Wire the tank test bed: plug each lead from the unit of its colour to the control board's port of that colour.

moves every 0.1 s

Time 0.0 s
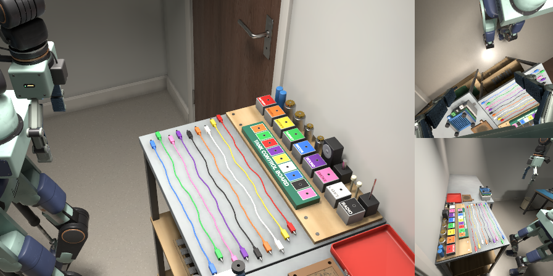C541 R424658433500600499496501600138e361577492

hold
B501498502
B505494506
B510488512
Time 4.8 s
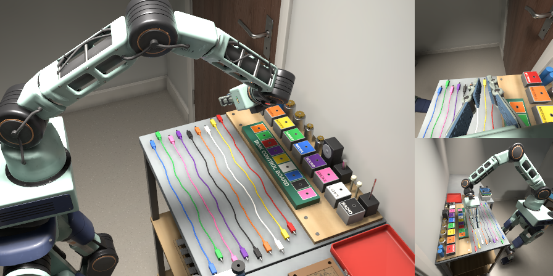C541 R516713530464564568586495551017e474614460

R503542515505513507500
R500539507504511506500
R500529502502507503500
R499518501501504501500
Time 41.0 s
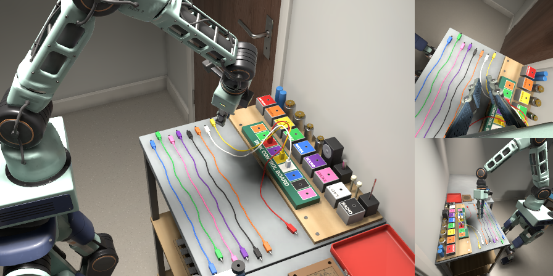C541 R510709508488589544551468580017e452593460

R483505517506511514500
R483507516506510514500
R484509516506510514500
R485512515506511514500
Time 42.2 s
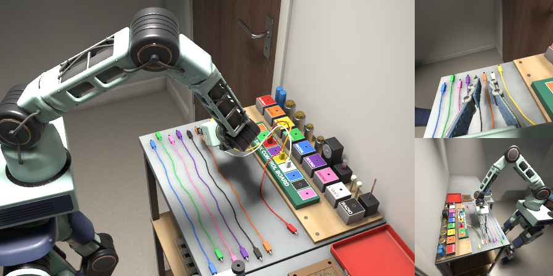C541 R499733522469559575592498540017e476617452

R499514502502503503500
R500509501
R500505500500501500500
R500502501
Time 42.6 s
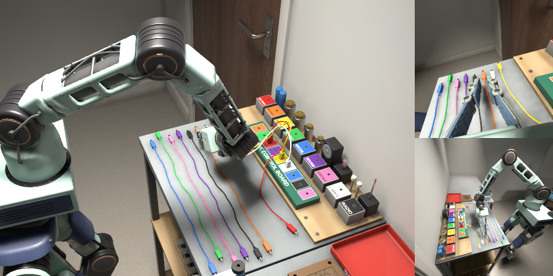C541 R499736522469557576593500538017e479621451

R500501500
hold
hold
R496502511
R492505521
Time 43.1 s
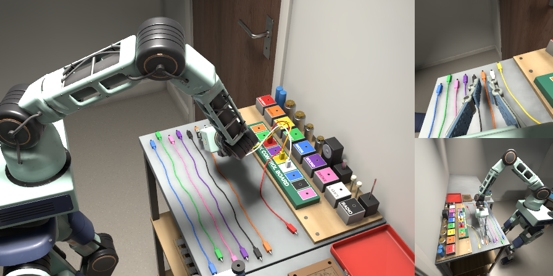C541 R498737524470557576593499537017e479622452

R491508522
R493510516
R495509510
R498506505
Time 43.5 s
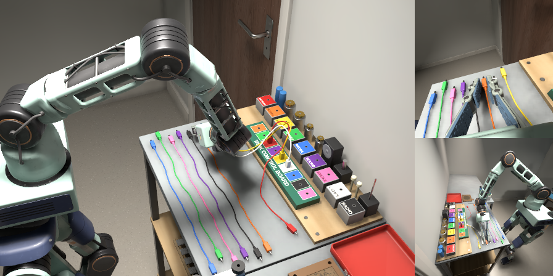C541 R495741531469557576593500538017e481624455

R499504502
R500504501
hold
hold
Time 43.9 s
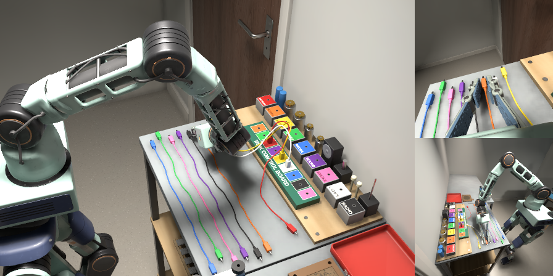C541 R495742532469557576593500538017e481626455

R500499500500500500483
hold
hold
hold
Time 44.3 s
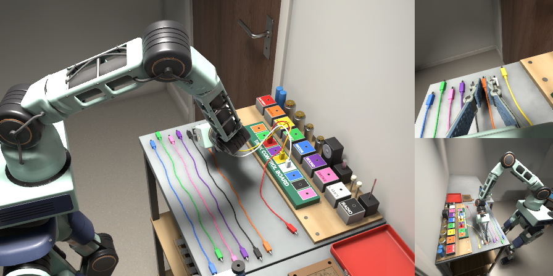C541 R495742532469557576593500538011e481625455

hold
hold
hold
hold
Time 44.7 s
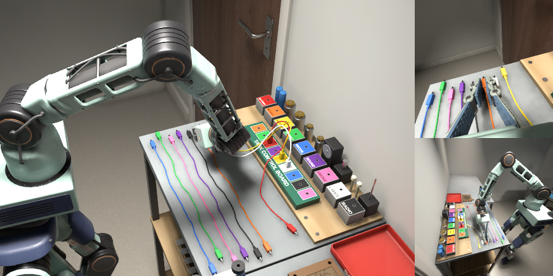C541 R495742532469557576593500538010e481625455

R500494499499499500500
R501486499499498498500
R502479500497495493500
R502475500495492489500
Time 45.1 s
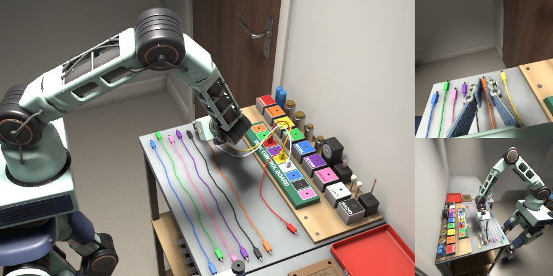C541 R496735532470562573590494542010e478620457

R502475501494490487500
R501476501494489487500
R502476501494488486500
R502477501494489486500
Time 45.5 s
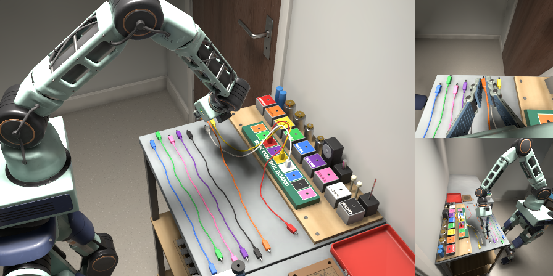C541 R497724532473574561579481558010e467606463

R502478500494489487500
R503478498494489487500
R506479496494489486500
R507482495494489486500
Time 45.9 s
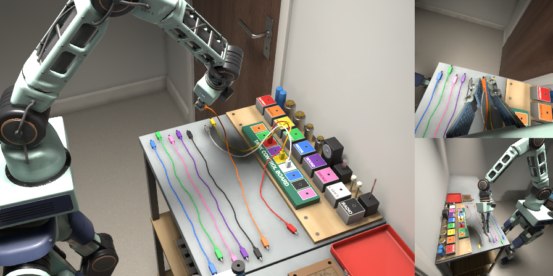C541 R498715531481584550563471572010e457597467

R509486493494489486500
R511490490494490486500
R512495489494489486500
R512499489494489487500
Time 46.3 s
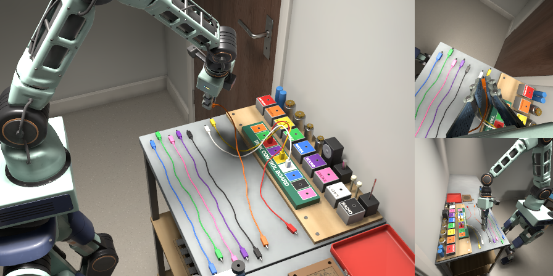C541 R503711527492591540544467584010e449592468

R512503489494489486500
R511504489494490486500
R512505490494490486500
R513506491494489486500
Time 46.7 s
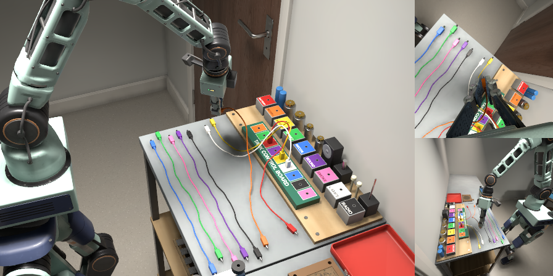C541 R509713522506595532522467592010e446590469

R513507493494489486500
R513507494494489486500
R515508497494489485500
R514508499494490486500
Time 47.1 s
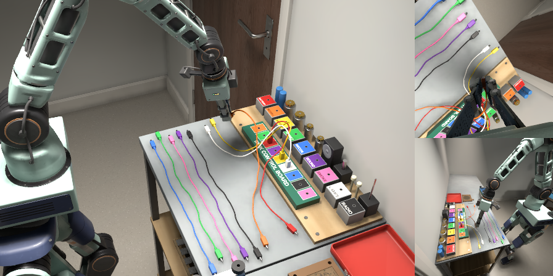C541 R515716520521594526500473596010e445589471

R515508501494490486500
R515508504494489485500
R514508506494490485500
R513508507494490486500
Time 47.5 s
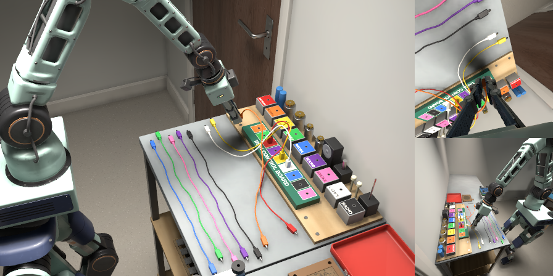C541 R521720522538590523479484597010e445591477

R513508508493490486500
R515509508494490486500
R518510509495491488500
R522510509496493491500
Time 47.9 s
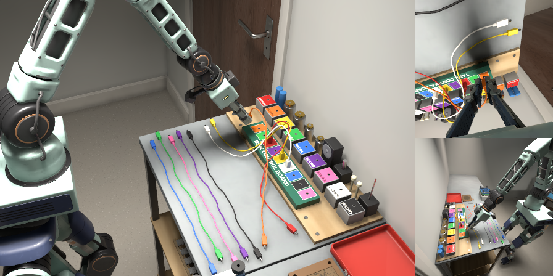C541 R528724526551583522464498593010e445595489

R520507508498496495500
R516505507
R511503504
R506502502
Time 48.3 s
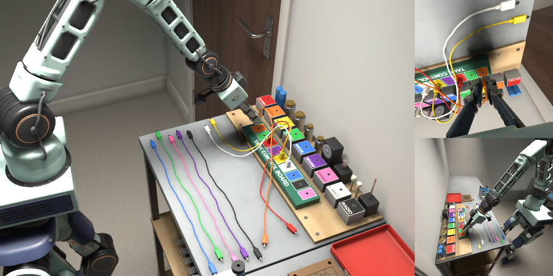C541 R535726529553582522461500592010e449599493

R503501501
hold
hold
hold
R499505501
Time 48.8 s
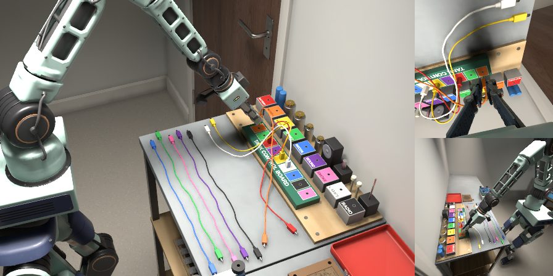C541 R535726529553582522461500592010e449599493

R499510501
R499510500
R499507500
R500506500
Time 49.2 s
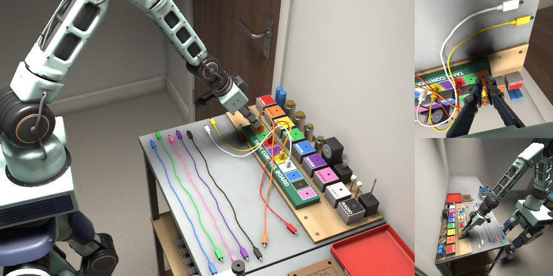C541 R535730529553582522461500592010e451601494

R500506500
R500507499499500501500
R499509499
R498513499
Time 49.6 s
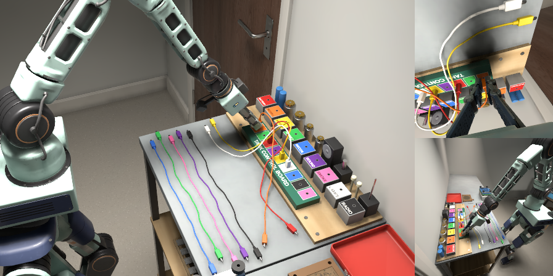C541 R535732529553582522461500592010e452603495

R498516499499501502500
R498514499
R498512499499500503500
R498508499
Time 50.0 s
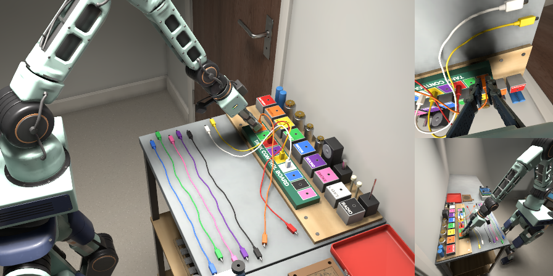C541 R535733529554581522462500592010e452604496

R499504499499500502500
R499501500
R499499500500500501500
hold
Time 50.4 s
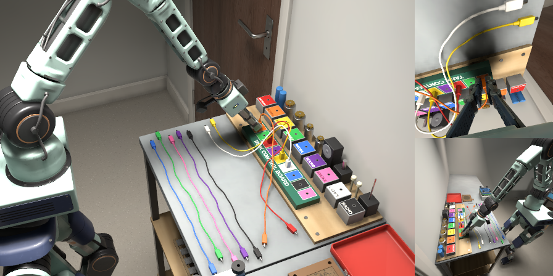C541 R535733529553582522462500592010e452603496

hold
R499499500500500500510
R499499500500500500509
hold
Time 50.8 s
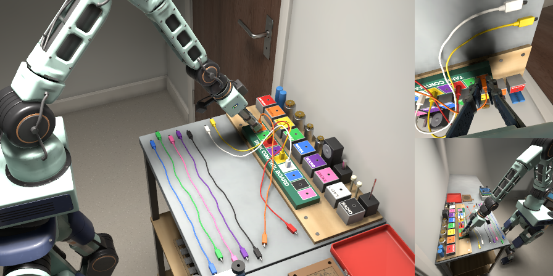C541 R535733529553582522462500592018e452603496

hold
R500499499500500500497
R497494498
R493488496499500500500
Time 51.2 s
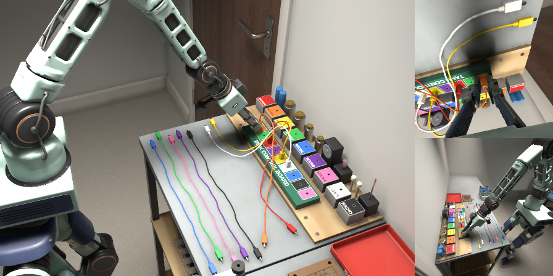C541 R534731529553582522462500592017e451602495

R487479494497498501500
R483472493495496503500
R482470489491493504500
R484472485488490505500
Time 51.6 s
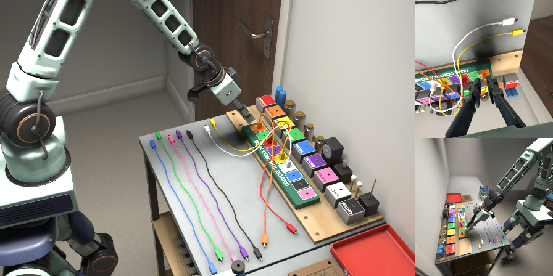C541 R528720525549585519456506590017e442594490

R487477478486489506500
R490481471485489507500
R493487468485489507500
R496490466486489506500
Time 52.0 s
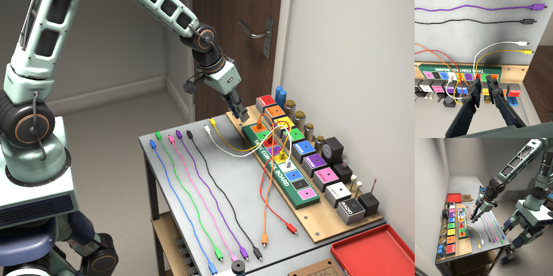C541 R523712513539592507441520578017e437588482

R497493466486489506500
R498494464485489506500
R499495464485490506500
R500496465486490506500
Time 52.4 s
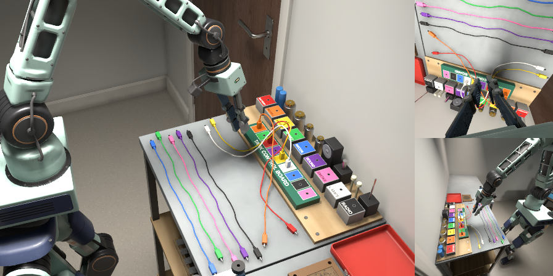C541 R522709498531595492427529562017e437587478

R500498466486489506500
R501499465486489506500
R501499466486490506500
R501499465485490506500
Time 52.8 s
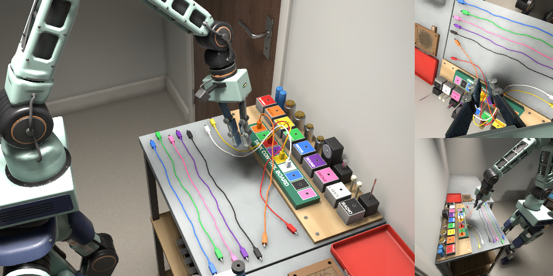C541 R522708483525594477416533542017e440588477

R501500465485489506500
R501501466486489506500
R501502466486489506500
R501503466485489506500
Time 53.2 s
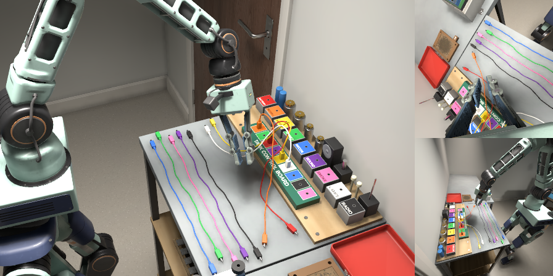C541 R523708467522589460407532520017e443590478

R501504467486490506500
R500505467486490506500
R501507467486489505500
R501510468485489505500
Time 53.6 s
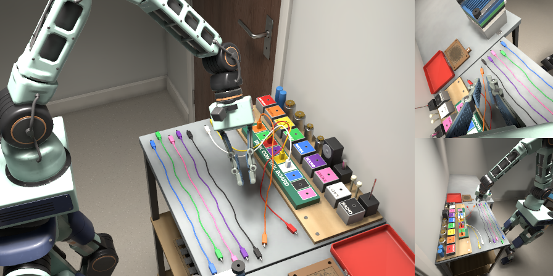C541 R524710452522581446403525498017e447592480

R501513470485489506500
R501518472486489506500e517516510
R501525477486489506500
R502530483486489506500
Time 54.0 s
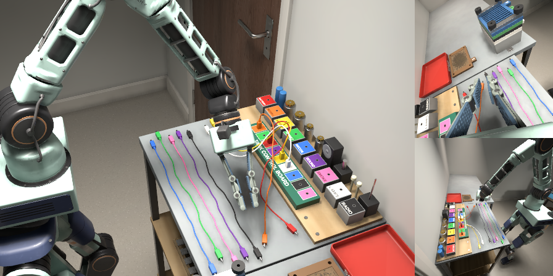C541 R524719440525570433403514478017e454600486

R502532492486490505500
R502533495487491505500
R502527497491493503500
R501519498496496501500
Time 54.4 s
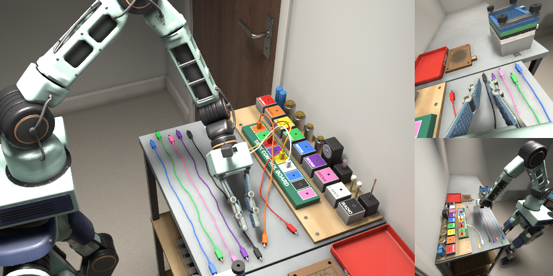C541 R526732438530558425407501464017e463614497

R500511499498498501500
R500508499
hold
hold
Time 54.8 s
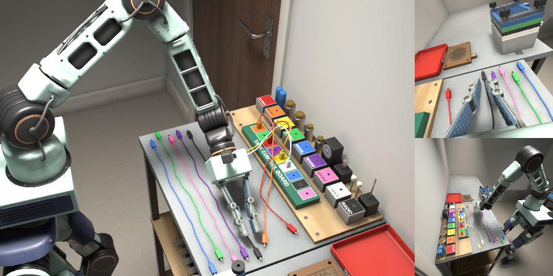C541 R526736437531557424407500462016e464618499

hold
hold
R505503490
R509506480
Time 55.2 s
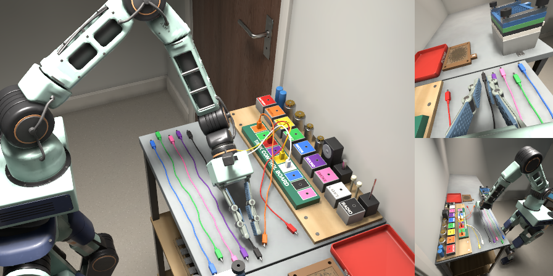C541 R527736434531557424407500462017e465618498

R509508479
R506509485
R504508491
R502507495
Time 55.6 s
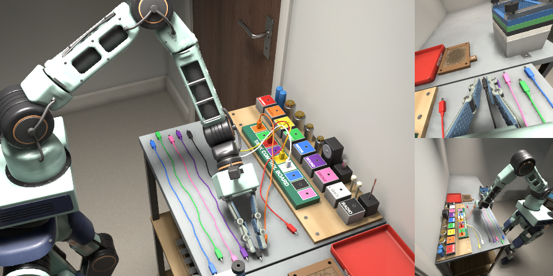C541 R530740428531557424407500462017e469622497

R501505498
R500503499
hold
R500500500
hold
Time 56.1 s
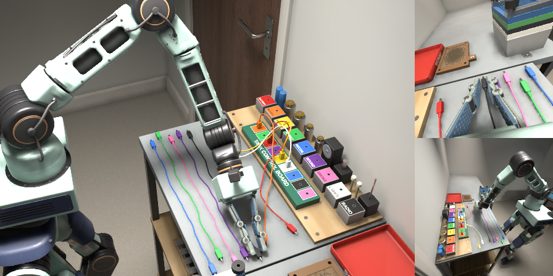C541 R530741428531557424407500462017e470624497

R500500500500500500483
hold
hold
hold
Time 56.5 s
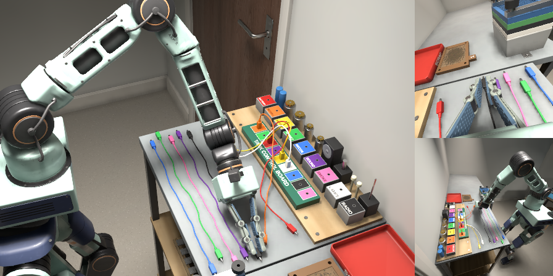C541 R530741428531557424407500462011e470624497

hold
hold
hold
hold
R501493502501501500500
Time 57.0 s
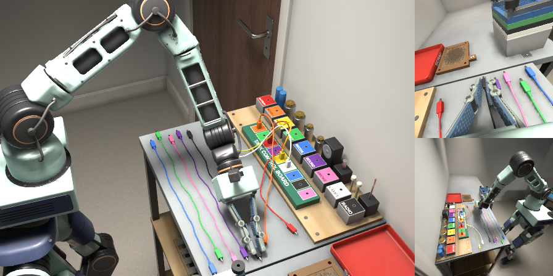C541 R530741428531557424407500462010e470624497

R501485503502502499500
R501478503507505497500
R502474503511508495500
R502472502513510495500
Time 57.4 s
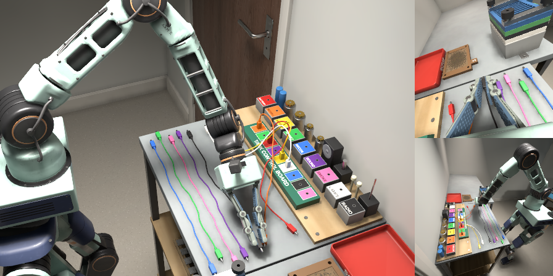C541 R530733429528563428405507469010e466614491

R503472503514511494500
R503473504514511494500
R503474506514511494500
R503476508514511494500
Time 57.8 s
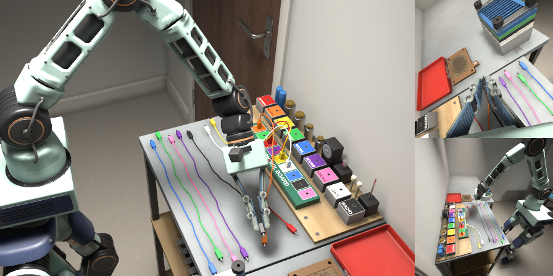C541 R531721431523575438403520488010e459601478

R503479512514511494500
R502484515514511494500
R503487518514511494500
R503491520514511494500
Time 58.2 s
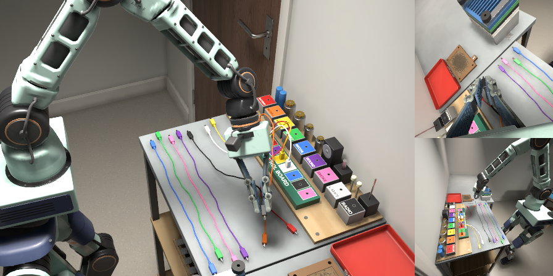C541 R532713437522585452405530510010e452594470

R503495520514511494500
R502499520514510495500
R502501520514510494500
R502502519514511494500
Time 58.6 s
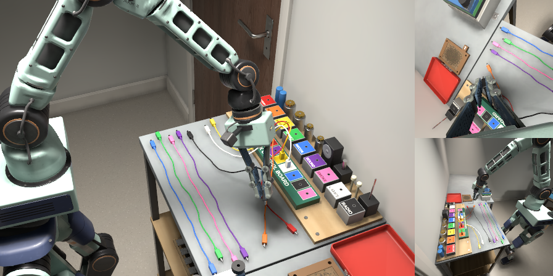C541 R533712446523592467411533531010e450592466

R501504520514511494500
R502504519514511494500
R503505519515511494500
R504505518515510494500
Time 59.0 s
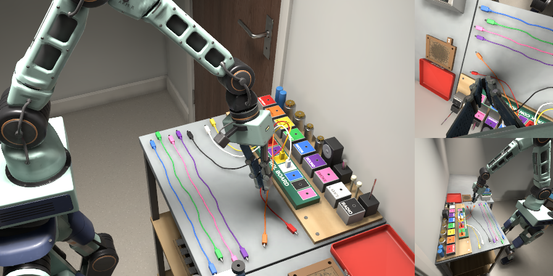C541 R534714455527595483421532552010e448591463

R505506518515510494500
R507506517514510494500
R509508516514511494500
R511509515514511494500
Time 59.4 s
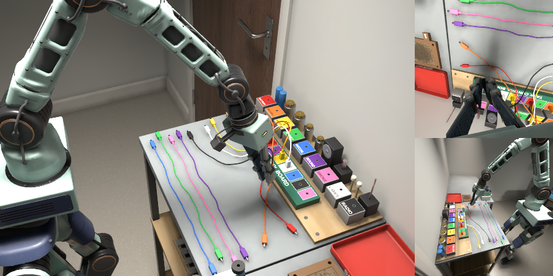C541 R537717462534594499434525571010e449591459

R513508513514511494500
R515508510515511494500
R517509508515511493500
R519509506514510493500
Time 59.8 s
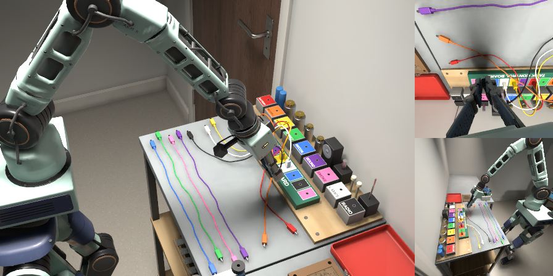C541 R543721467544589512449513585010e453594450

R519509506514510494500
R522510507512509495500
R524510508509506496500
R521508508505503497500
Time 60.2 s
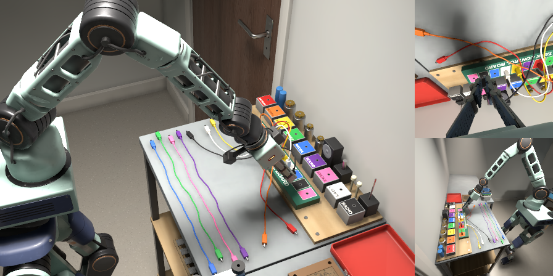C541 R553725470552583521461501592010e460602440

R516505506
R510503505
R507502503500500500500
hold
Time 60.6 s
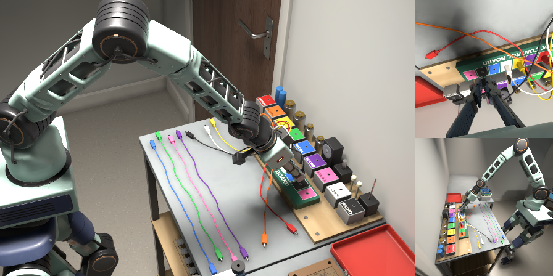C541 R558727472553582522462500592010e464605440

hold
hold
hold
R500506500
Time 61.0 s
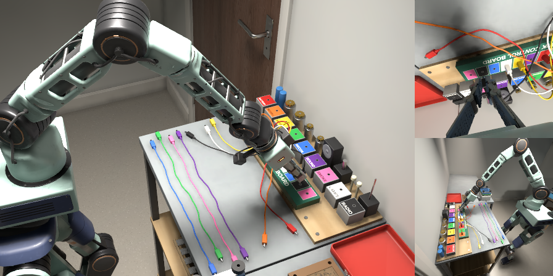C541 R558727472553582522462500592010e464605440

R499511501
R500510501
R500507500
R499506500
